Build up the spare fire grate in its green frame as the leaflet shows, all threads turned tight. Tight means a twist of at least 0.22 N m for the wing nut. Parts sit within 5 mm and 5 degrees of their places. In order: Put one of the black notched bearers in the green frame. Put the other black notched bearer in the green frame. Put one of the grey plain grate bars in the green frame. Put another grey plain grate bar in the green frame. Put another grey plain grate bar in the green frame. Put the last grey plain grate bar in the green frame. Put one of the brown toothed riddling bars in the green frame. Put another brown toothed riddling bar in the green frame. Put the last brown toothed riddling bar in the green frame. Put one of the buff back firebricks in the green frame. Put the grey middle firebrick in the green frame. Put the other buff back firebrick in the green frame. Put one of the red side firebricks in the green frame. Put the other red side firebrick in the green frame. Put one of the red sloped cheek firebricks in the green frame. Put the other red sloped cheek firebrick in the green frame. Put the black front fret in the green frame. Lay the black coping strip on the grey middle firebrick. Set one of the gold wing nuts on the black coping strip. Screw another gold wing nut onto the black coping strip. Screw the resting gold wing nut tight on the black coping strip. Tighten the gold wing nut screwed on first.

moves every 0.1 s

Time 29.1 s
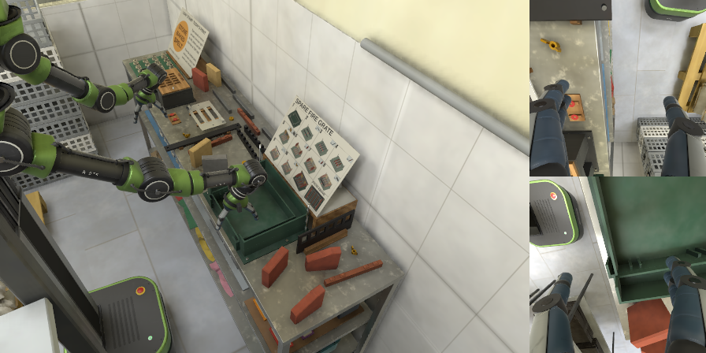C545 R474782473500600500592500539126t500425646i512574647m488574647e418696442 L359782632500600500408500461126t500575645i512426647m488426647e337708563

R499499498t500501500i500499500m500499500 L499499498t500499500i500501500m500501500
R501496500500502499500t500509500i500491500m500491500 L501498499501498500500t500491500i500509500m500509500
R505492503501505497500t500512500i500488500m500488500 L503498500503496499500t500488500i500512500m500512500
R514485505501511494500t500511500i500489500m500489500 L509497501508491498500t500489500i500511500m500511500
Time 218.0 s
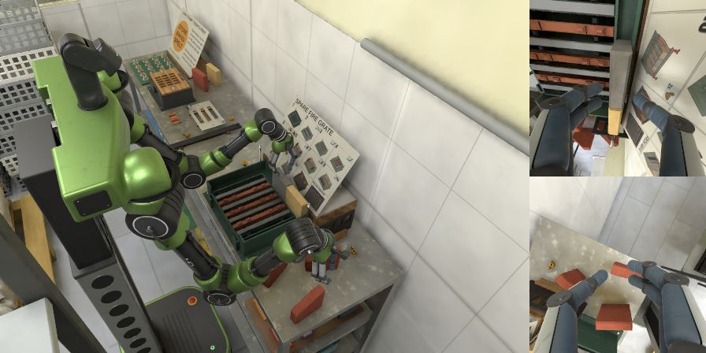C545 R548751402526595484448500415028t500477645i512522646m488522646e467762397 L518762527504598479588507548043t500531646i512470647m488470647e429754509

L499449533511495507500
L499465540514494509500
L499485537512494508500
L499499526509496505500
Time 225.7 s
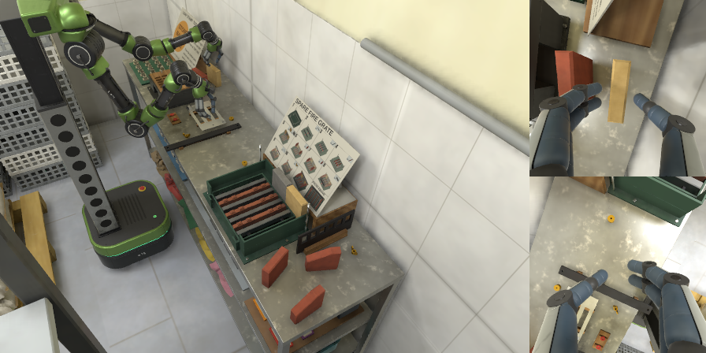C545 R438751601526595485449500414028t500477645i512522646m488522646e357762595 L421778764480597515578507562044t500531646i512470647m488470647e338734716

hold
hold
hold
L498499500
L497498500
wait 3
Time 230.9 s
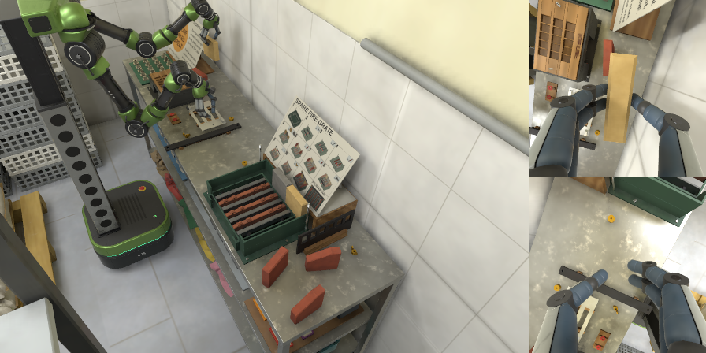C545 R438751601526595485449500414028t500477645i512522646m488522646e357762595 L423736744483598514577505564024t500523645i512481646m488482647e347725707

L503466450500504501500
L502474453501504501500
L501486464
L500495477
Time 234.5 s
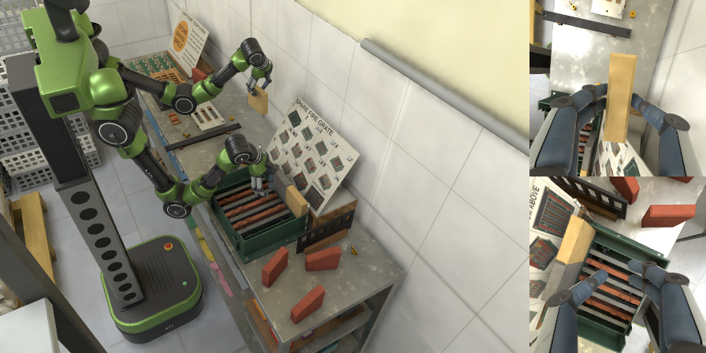C545 R503751484526595485448500415028t500477645i512522646m488522646e421762481 L492727606482597516581505559024t500523645i512481646m488482647e416722584

Lt500480492i500518493m500519491 B500459499
B500464500
B500470500
B500476500
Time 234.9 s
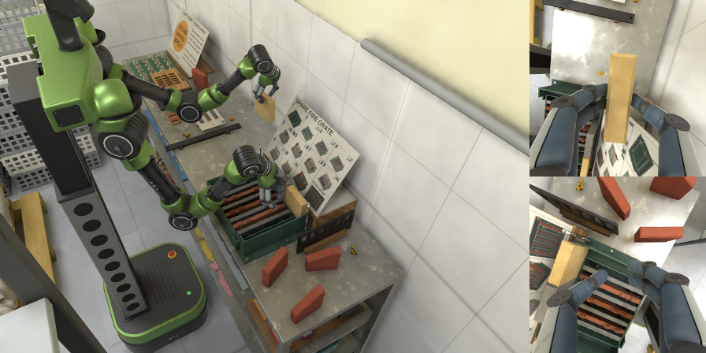C545 R510751471526595485448500415028t500477645i512522646m488522646e428762468 L499727593482597516581505559024t500523645i512482646m488482646e423722571

B500482500
B500488500
hold
hold
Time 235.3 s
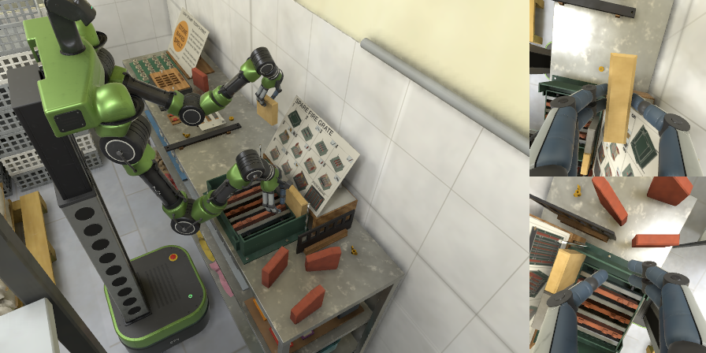C545 R512751468526595485448500415028t500477645i512522646m488522646e431762463 L501727590482597516581505559024t500523645i512482646m488482646e426722566

hold
hold
hold
hold
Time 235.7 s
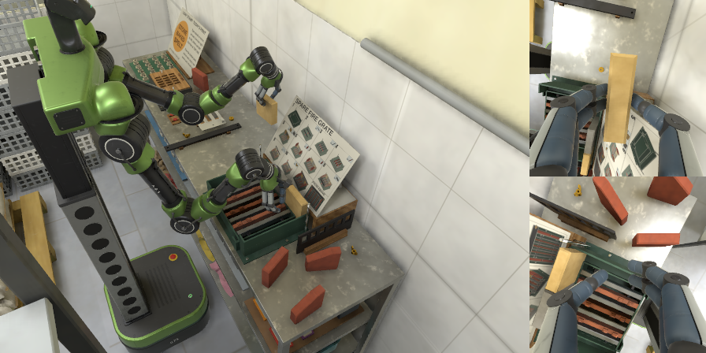C545 R512751468526595485448500415028t500477645i512522646m488522646e431762463 L501727590482597515581505559024t500523645i512482646m488482646e426722566

hold
hold
hold
hold
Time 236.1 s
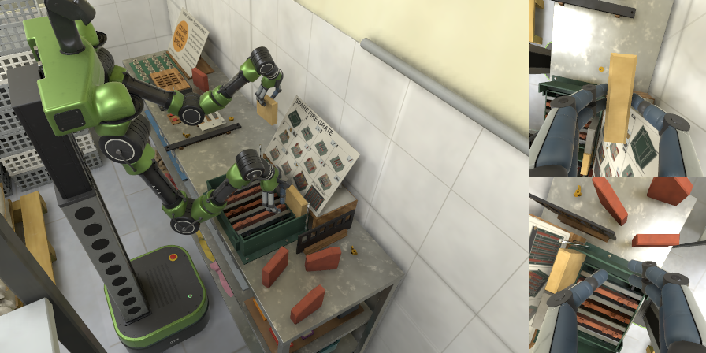C545 R512751468526595485448500415028t500477645i512522646m488522646e431762463 L501727590482597516581505559024t500523645i512482646m488482646e426722566

L498497492
L499498482500501500500
L501500463500503500500
L502503450500504500500
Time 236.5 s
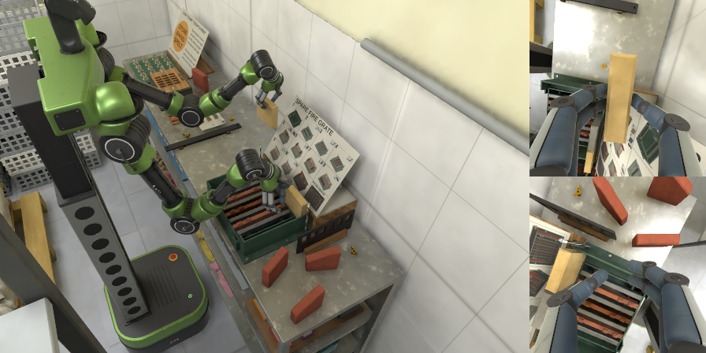C545 R512751468526595485448500415028t500477645i512522646m488522646e431762463 L501727583482597516582505557024t500523645i512482646m488482646e426722563

L502507438500505501500
L502511435500505501500
L502518435500505501500
L502525441500504500500
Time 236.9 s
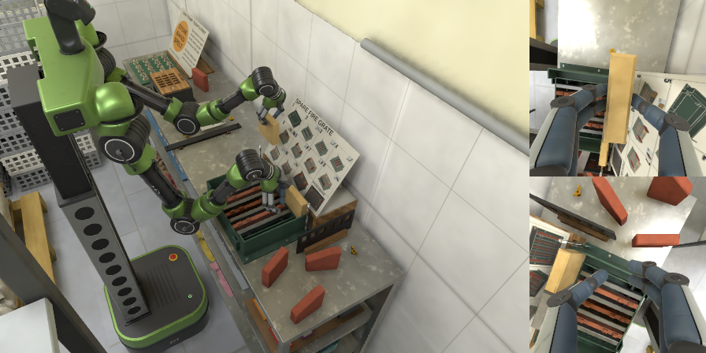C545 R512751468526595485448500415028t500477645i512522646m488522646e431762463 L503733561482597517585506552024t500523645i512482646m488482646e425723552

L501532454500503500500
L500534469500502500500
L499529484
L498520493
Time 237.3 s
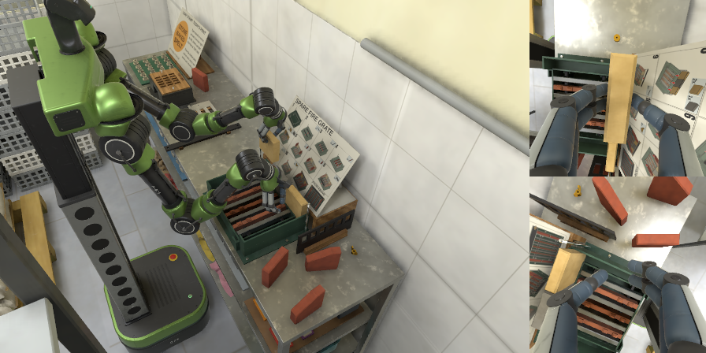C545 R512751468526595485448500415028t500477645i512522646m488522646e431762463 L504744550482597518586507550024t500523645i512482646m488482646e422726546

L498510498
L498502500
hold
hold
L498498500501501499500
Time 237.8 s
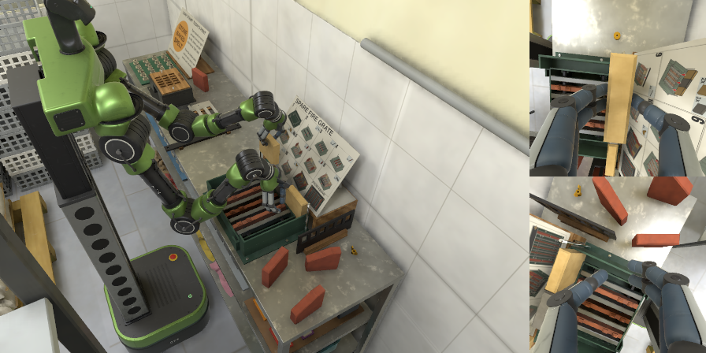C545 R512751468526595485448500415028t500477645i512522646m488522646e431762463 L504747550482597518586507550024t500523645i512482646m488482646e421728545

L497499500
L497502500501501500500
L497506500m500518493
L498512500
